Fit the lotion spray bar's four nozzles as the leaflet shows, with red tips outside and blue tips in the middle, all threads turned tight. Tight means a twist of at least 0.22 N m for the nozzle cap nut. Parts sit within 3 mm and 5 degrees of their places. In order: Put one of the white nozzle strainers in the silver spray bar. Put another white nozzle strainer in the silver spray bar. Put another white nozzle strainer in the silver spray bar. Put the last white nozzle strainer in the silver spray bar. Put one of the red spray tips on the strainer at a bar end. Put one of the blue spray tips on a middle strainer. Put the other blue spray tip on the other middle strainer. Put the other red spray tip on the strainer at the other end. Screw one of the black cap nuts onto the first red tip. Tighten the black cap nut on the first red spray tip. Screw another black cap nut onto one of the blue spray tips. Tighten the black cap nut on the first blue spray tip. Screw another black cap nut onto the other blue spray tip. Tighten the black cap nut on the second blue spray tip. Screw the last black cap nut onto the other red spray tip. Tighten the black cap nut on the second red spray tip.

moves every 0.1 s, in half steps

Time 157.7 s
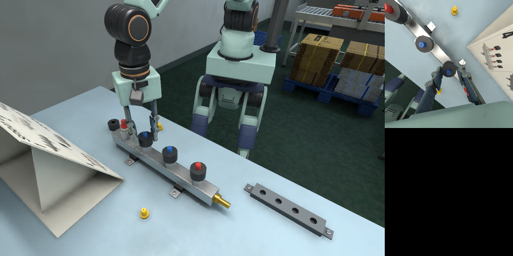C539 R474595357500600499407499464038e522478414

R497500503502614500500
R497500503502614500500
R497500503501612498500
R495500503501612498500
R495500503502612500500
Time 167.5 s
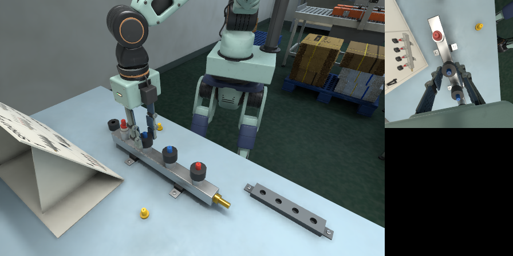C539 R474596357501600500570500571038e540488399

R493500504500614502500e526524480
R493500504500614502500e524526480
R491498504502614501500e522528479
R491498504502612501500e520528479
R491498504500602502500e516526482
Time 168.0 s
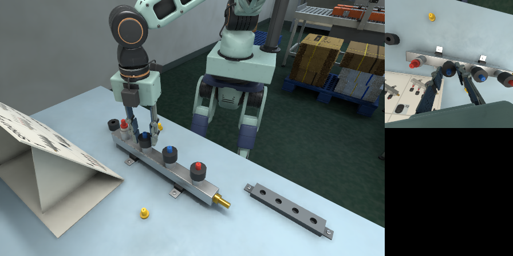C539 R475596357501600500597499474038e547494394

R491498504500592502500e515526484
R491498504500582502500
R491498504500574502500
R491498504500558502500
R491500506500542502500
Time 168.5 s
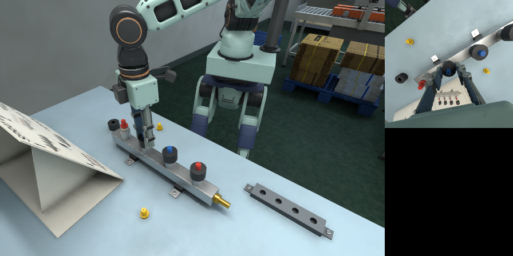C539 R474596357501600499558499419039e550499391

R491500506502524501500
hold
hold
R494500508500506502515
hold
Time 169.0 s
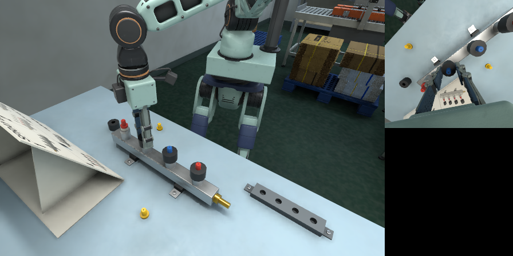C539 R474596357500600499551499414038e551499391

hold
hold
R502500500
R500486500
R500470500
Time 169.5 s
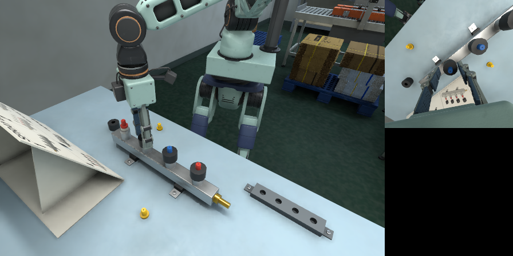C539 R473594358500600500549500413054e551499391

R500452500500498500500
R500444502502492500504
R502452518502476500500
R504472536500458500500e507466523
R506490552500436498500e504460528
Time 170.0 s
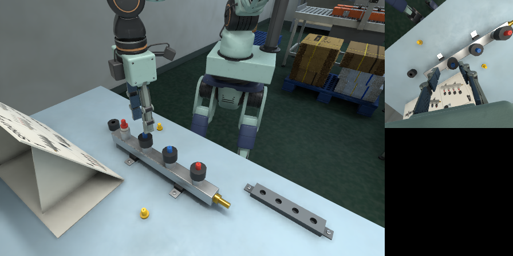C539 R474583360499600500560500420058e552491396

R506502562502414500500
R505510565502402500500
R504514563502394500500
R494518563502390500500
R485520559502390500500
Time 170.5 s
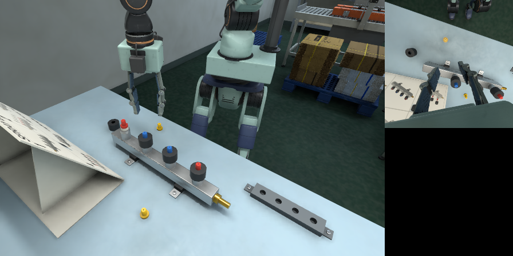C539 R474585379500600500600500503058e548478407

R471522552502390500500
R461520546500390500500e444486525
R453520538500392500500
R450522530502390500500
R444522523500392500500
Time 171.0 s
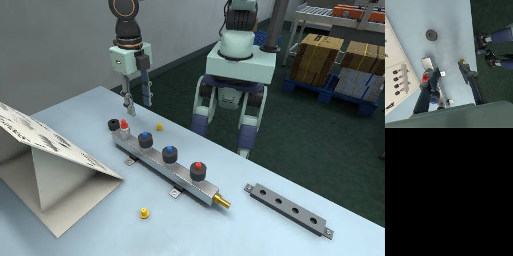C539 R463591390500600500547500588058e532474414

R443522519500392500500
R442520516500392500500
R442520514500392500500
R442522514500394500500
R442524516498394500500e441520518
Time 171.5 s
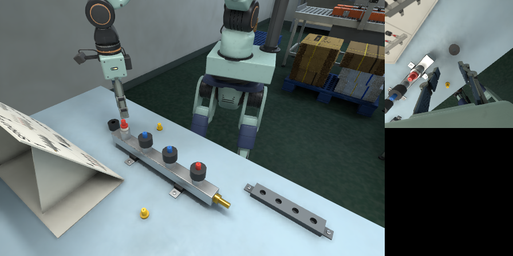C539 R447597395500600501450500586058e514477419

R446526515498408500500
R453526511498424500500
R471522507500448500500
R486516503500470502500
R496510501499486502500
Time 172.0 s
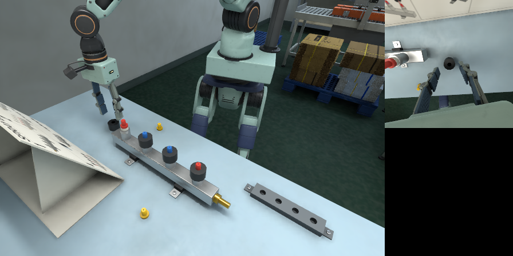C539 R437603397501600500410500543058e503483422

hold
R500500500500500500500
hold
hold
hold
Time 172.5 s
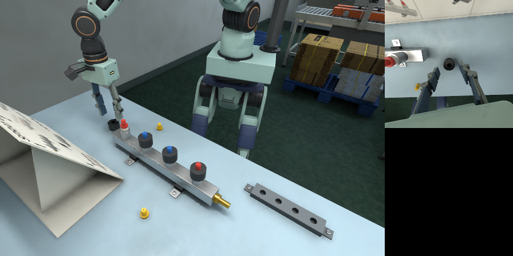C539 R436604397500600500408500539058e502483423

R500512500
R500524500
R500540500
R500548500
R500540500
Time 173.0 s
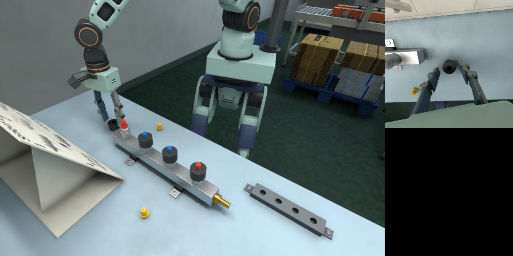C539 R436612397500600500408500539058e500486421

R500524500
R500510500
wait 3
R500500500500500500460
R500500500500500500460
R500500500500500500460
hold
hold
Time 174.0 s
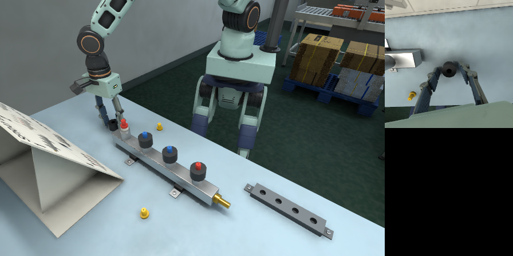C539 R436615397500600500408500539058e498488420

hold
R500500500500500500460
R500500500500500500460
R500500500500500500490
R500500500500500500490
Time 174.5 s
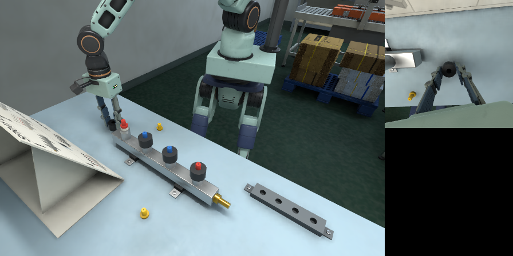C539 R436615397500600500408500539039e498488420

R500492500500500500490
R500480500
R508466498500498500500
R520454497500496500500
R534448494500484500500
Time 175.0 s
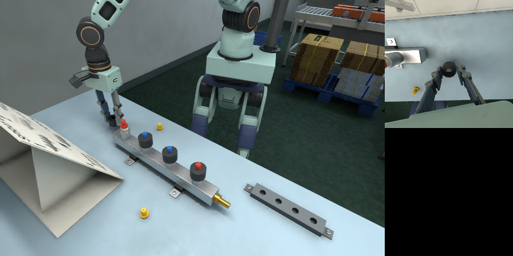C539 R438608397500600500407500538039e502484422

R544452494500462500500
R545460492502438500500
R546460485501416498500
R543458480501402498500
R535458475500398498500e518474525
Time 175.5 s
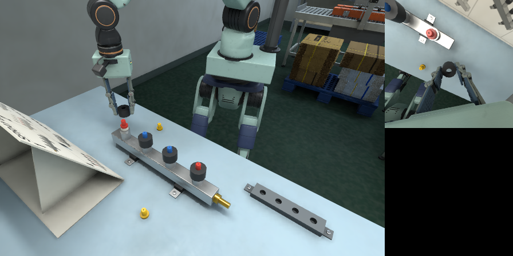C539 R450596394500600500403500476039e510473429

R530456468500396498500
R528456463500396500500
R523458460500398500500
R519458459498398499500
R518460455498396499500
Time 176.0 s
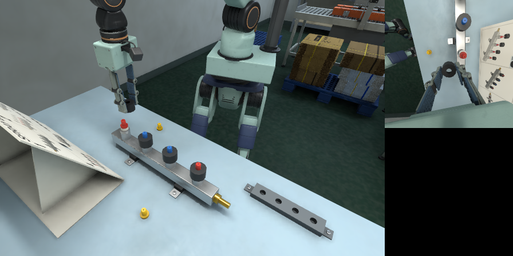C539 R457584384500600500466500406039e512469435

R518464455500398500500
R518478455500402500500
R515498459498406500500
R509512475498422500500
R506516488498446500500
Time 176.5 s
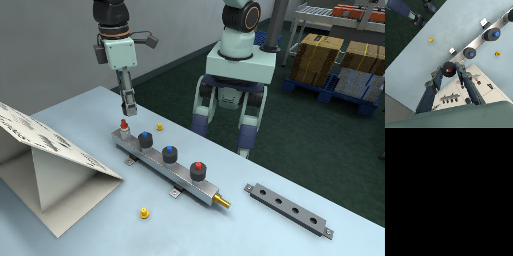C539 R461580374500600500551501414039e509470435

R501514496498474499500
R500508500500490498500
R500500500500498500500
hold
hold
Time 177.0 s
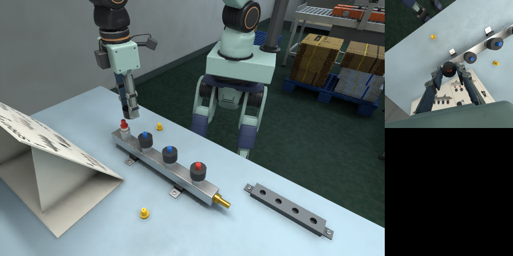C539 R462582373500600500561500421039e508471435

hold
R491502498
R481502496
R474506494
R476512493
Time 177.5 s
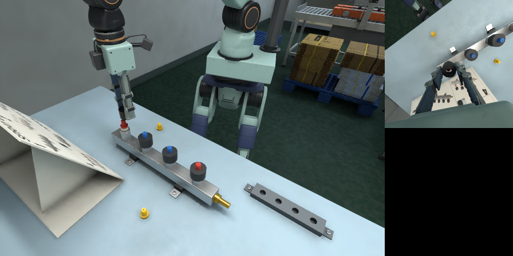C539 R458583372500600500561500421039e505473434

R482518494
R489522496
R496524499e497510488
R500526500
R502524500
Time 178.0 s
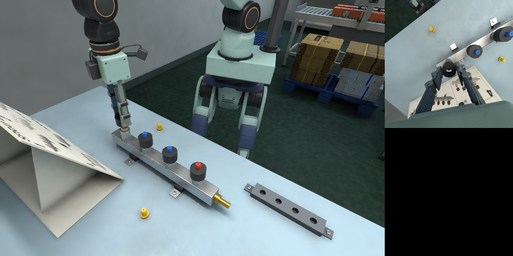C539 R456589372500600500561500421039e503476431

R500520500
R500518500
R500516500
R500514500
R500510500
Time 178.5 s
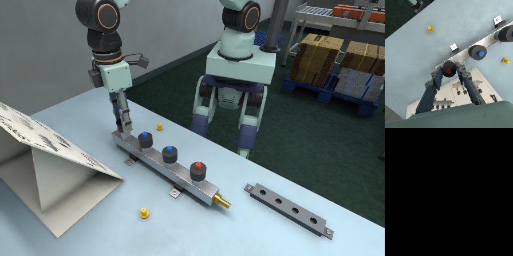C539 R455594371500600500561500421039e502478430

hold
hold
R500502502500548500500
R500502502500598500500
R499502502502616500500
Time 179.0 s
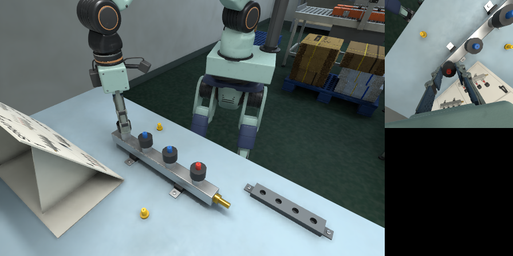C539 R456594371500600500540500408039e504478428

R499502502502616500500
R499502502502618500500
R499502504502618500500
R497502505502616500500
R497502505502616500500
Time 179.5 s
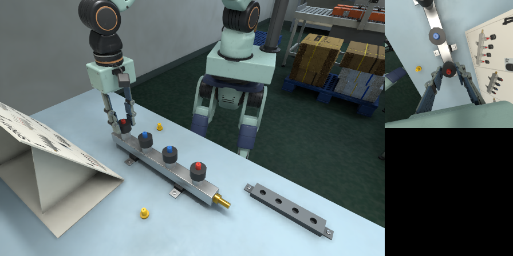C539 R456594371500600499429499429039e510478422

R497502505502618500500e528506469
R497502507502618500500
R497502507501616498500
R497502507501618498500
R497502507501618498500
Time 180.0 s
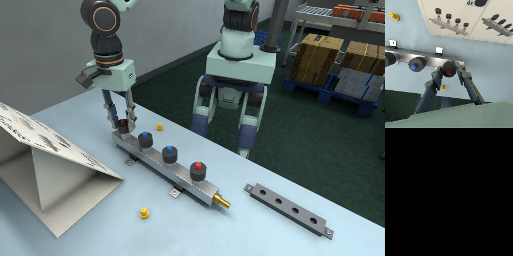C539 R456594371499600499402499521039e517479415

R497502507501616498500
R497502507501616498500
R497502507501618498500e524518470
R497502507500618498500
R497502507500616500500
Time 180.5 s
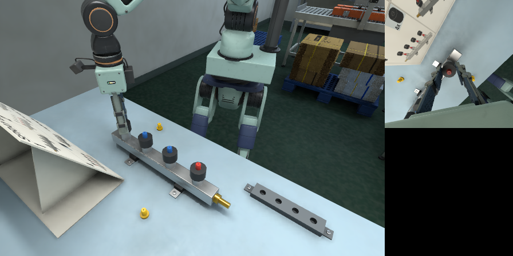C539 R456594371500600500485500599039e523483408

R497500507500618500500
R497500507500616500500
R496500507500614500500
R496500507500616500500e524526472
R496500507500616502500
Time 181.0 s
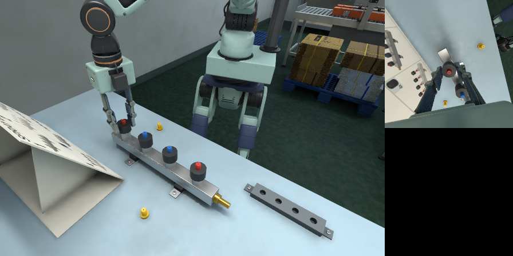C539 R456594371501600499581500559039e529488401

R495500505502618501500
R495500505502616501500
R493500506502616501500
R493500506502616501500
R491500506502616501500e516536474
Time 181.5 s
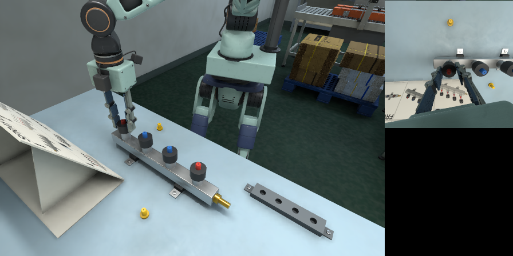C539 R457595371500600499589499455039e535495395

R491500506502618500500e515536476
R491500506500610500500e512532481
R492500508500566502500
R492498508500522502500
hold
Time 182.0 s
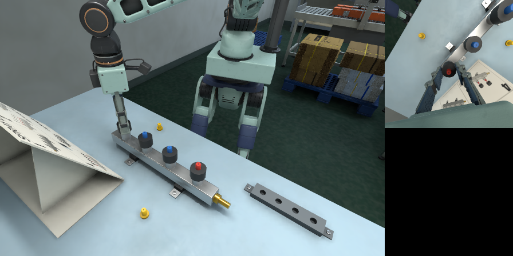C539 R457595371501600499535499406039e538501391

hold
R490498509500500502513
hold
hold
R497500503
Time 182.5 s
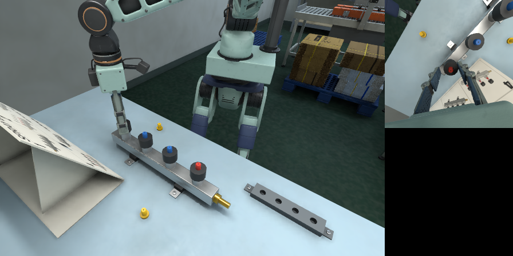C539 R455595372500600499535499406052e537501391

R500500500502474500500
R502500500502430500500
R502500500500398500500
R502500500500386500500
R500500500500386500500e486474518
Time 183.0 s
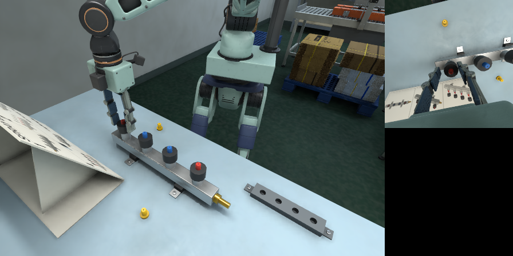C539 R456595372500600500591500457052e535496394

R500500500500386500500
R500500500500388500500
R502500500500386500500
R500500500500388500500
R500500500500390500500e482482521
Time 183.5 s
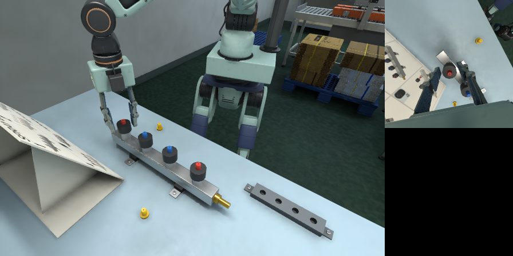C539 R456595372500600500586500551052e530488401

R500500500500390500500
R502500500502386500500
R502498500500386500500
R500500500500386498500
R500500500500388498500
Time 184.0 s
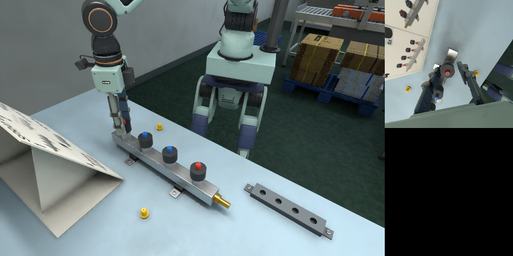C539 R455595372500600500487500599052e524483407

R500500498500388500500
R502500500500388500500e482488519
R502500500500388500500
R500500500500386500500
R500500500500386500500
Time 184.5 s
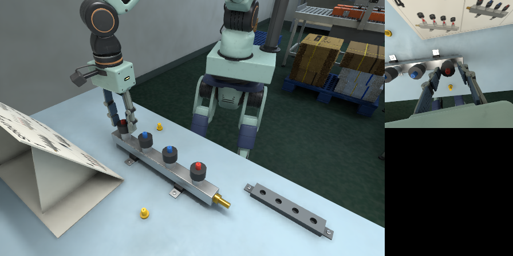C539 R455595372500600500407500536052e518480413

R500500500500386500500
R501500498500388500500
R502500500500386498500
R500498500500390498500e480496521
R500498500498386500500
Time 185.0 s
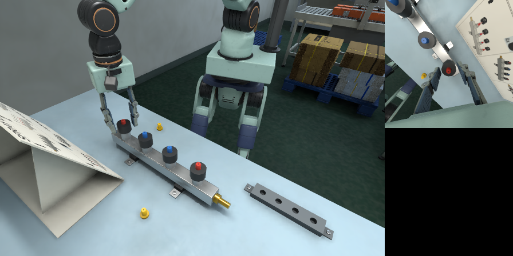C539 R455595372500600500423500437052e511478420

R501500498498386500500
R500500500500386500500
R500500500500386500500
R502500500498386500500
R502500500498388500500
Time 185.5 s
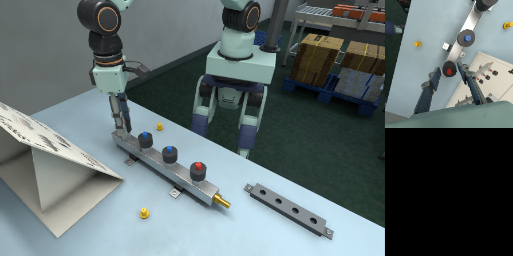C539 R456595372500600500519500402052e505478427

R500500500500414500460e485502514
R500502500500458500460
R500500500500490500460
R500500500500500498460
R499498502500502500490
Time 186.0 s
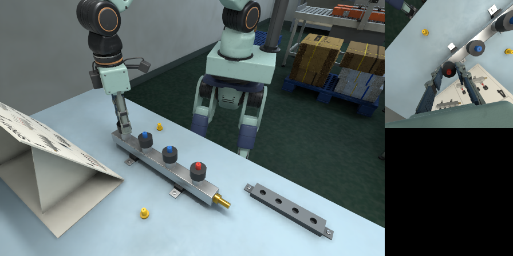C539 R456595371500600500547500412039e502478429

R500498502500502500490
R499500502500526500490
R499500502500572500500
R499500502500604500500
R499500502502614500500
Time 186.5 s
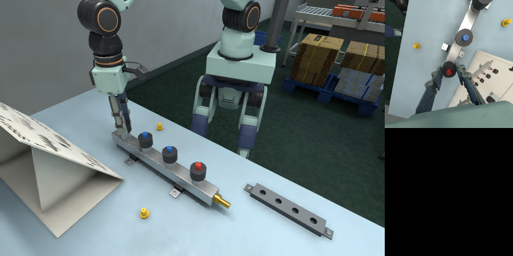C539 R456595371500600500493500400038e505478426

R499500502502616500500
R497500505502614500500
R497500505502616500500
R497500505502616500500e528504471
R497500507502616500500
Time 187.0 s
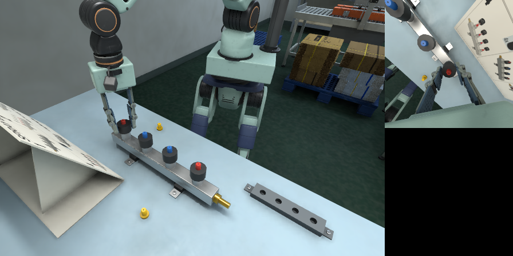C539 R456595371500600499409499458038e511478420

R497500507504616499500
R497500507504616499500
R497500507501614498500
R498500509501614498500
R498500509501616498500
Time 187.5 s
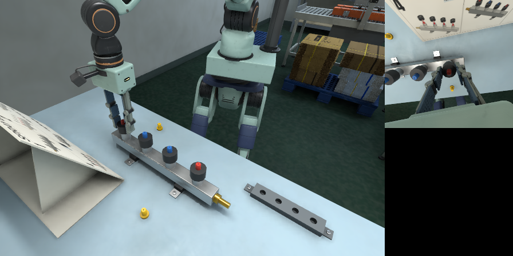C539 R456595371499600499419500559038e518480414

R498500509501618498500
R498500509501616498500e526518469
R498500509501614498500
R498500509500616500500
R497498507500616500500
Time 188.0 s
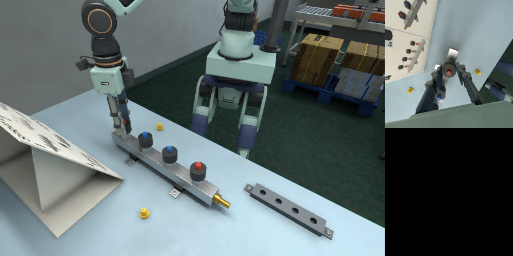C539 R456595371500600500513500599038e524484406

R497498507500616500500
R497498507502616501500
R497498507502616501500
R496498507502618501500e524526472
R495498505502616500500
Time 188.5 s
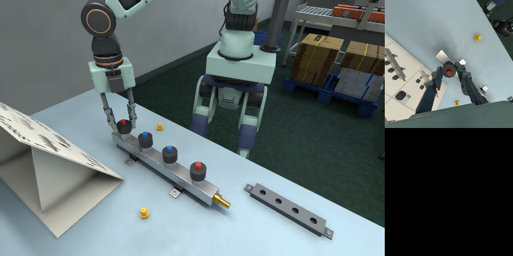C539 R456595371500600499593500536038e530489400

R495498505502616500500
R493498506502616500500
R493498506502590500500e516528480
R493498506502546500500
hold
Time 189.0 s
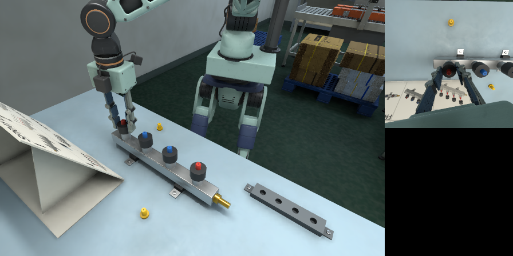C539 R457595371500600500594500465038e535495395

hold
R491498506500548500500
R491498506500596502500
R491498506500614502500
R491498506500608502500
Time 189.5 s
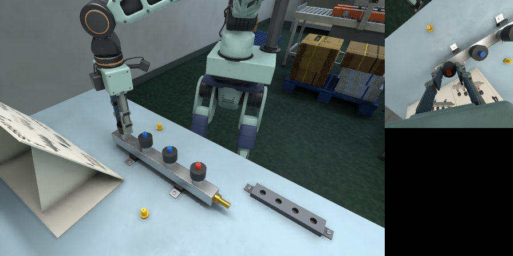C539 R457595371501600500561500421038e537499392

R489496507500568502500
R490496509500526502500
hold
hold
R490496509500502502514
hold
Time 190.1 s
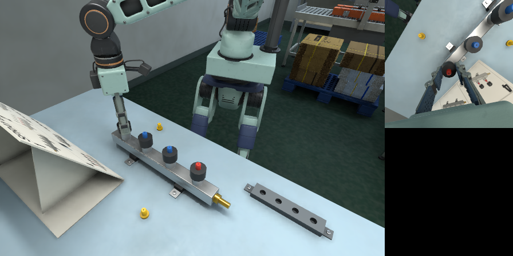C539 R457595371501600500535500406040e537501391

hold
hold
R500500500500474500500e502500500
R502500500500426500500
R502500500500394500500
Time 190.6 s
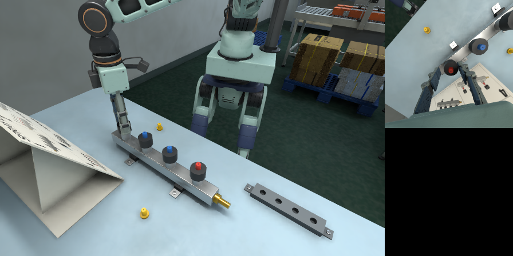C539 R455595372500600500549500413053e537499392

R500500500500386500500
R500500500500384500500
R501500498500380500500e486476520
R500500500500382500500
R500500500500384500500
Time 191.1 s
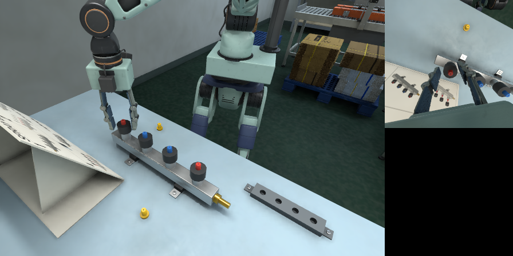C539 R456595372500600500600500503052e532492398

R500500500500384500500
R502500500500384500500
R501498498500382500500
R500498500500384500500e480482521
R500500500500384500500
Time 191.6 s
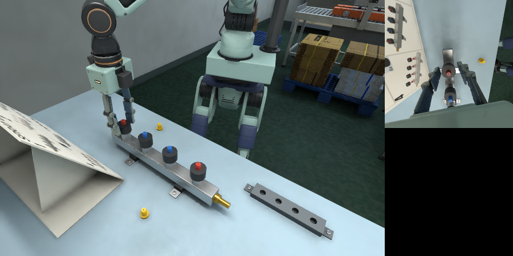C539 R456595371500600500541500591052e526485405

R502502500500384500500
R502500500500382500500
R500498500500382500500
R500500500500384500500
R500500500500382500500
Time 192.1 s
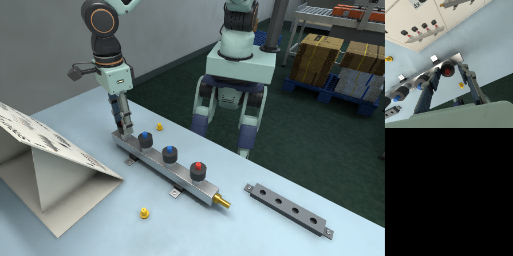C539 R455595372499600500429500570052e519481412

R502500500500386498500e478492520
R501500498500382498500
R501500498500384500500
R500500500500386500500
R500500500500384500500
